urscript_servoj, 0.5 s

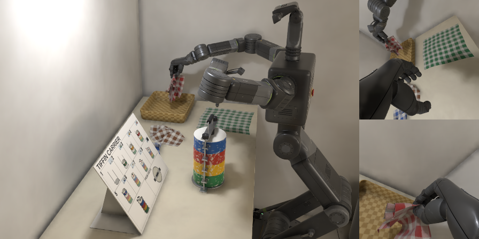R joints 96 46 -97 91 44 -53 66, 652 -241 216, 31 -1 -95, 95 -5 31, 0, tips 15 41 124, 21 53 126, 4 51 125, -13 47 122, -27 49 109. L joints 122 53 -107 137 94 -47 24, 311 81 251, 0 0 -100, -46 89 0, 59, tips 15 -10 124, 21 -84 125, 4 -84 125, -12 -85 121, -27 -87 109. Torso joints 299. Base. Camera -133 1654 954, 33 -83 -44, -93 -37 0
servoj([1.6708, 0.8047, -1.6878, 1.5822, 0.7733, -0.9308, 1.1517]) # right
rq_move(255) # right
set_thumb([0.015, 0.041, 0.124]) # right
set_index([0.021, 0.053, 0.126]) # right
set_middle([0.004, 0.051, 0.125]) # right
set_ring([-0.013, 0.047, 0.122]) # right
set_little([-0.027, 0.049, 0.109]) # right
servoj([2.1349, 0.9295, -1.8668, 2.3969, 1.6363, -0.8282, 0.4125]) # left
rq_move(97) # left
set_thumb([0.015, -0.010, 0.124]) # left
set_index([0.021, -0.084, 0.125]) # left
set_middle([0.004, -0.084, 0.125]) # left
set_ring([-0.012, -0.085, 0.121]) # left
set_little([-0.027, -0.087, 0.109]) # left
set_torso([0.299])
set_base([0.000, 0.000, 0.0000])

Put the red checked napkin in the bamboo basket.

servoj([1.6541, 0.7114, -1.7221, 1.2808, 0.8494, -0.7290, 1.0094]) # right
set_thumb([0.017, 0.059, 0.116]) # right
set_index([0.020, 0.039, 0.120]) # right
set_middle([0.004, 0.046, 0.123]) # right
set_ring([-0.013, 0.047, 0.121]) # right
servoj([2.1447, 0.9309, -1.8591, 2.3968, 1.6509, -0.8347, 0.4096]) # left
set_little([-0.027, -0.088, 0.109]) # left
set_torso([0.295])
